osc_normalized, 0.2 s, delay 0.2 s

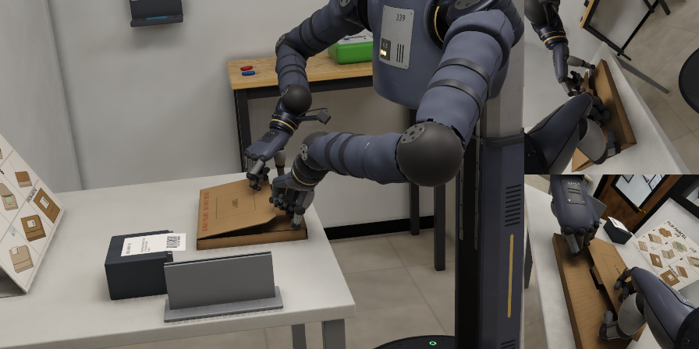R 364 -156 39, 13 7 -99, 88 45 15, 27, tips 16 18 107, 16 77 107, 6 43 75, -10 41 66, -22 39 60. L 371 7 18, 31 -6 -95, 16 99 -1, 9, tips 15 -30 103, 18 -63 104, 7 -43 72, -10 -40 65, -22 -39 58. Camera 812 1284 616, -27 -90 -34, -94 32 -9

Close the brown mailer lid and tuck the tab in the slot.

[0.039, -0.012, -0.008, 0.000, 0.000, 0.000, 0.43, 0.000, 0.000, 0.000, 0.000, 0.000, 0.000, 0.000, 0.000, 0.000, 0.000, 0.000, 0.000, 0.000, 0.000, 0.000, 0.000, 0.000, 0.000, 0.000, 0.000, 0.000, 0.73, 0.000, 0.000, 0.000, 0.000, 0.000, 0.000, 0.000, 0.000, 0.000, 0.000, 0.000, 0.000, 0.000, 0.000, 0.000]
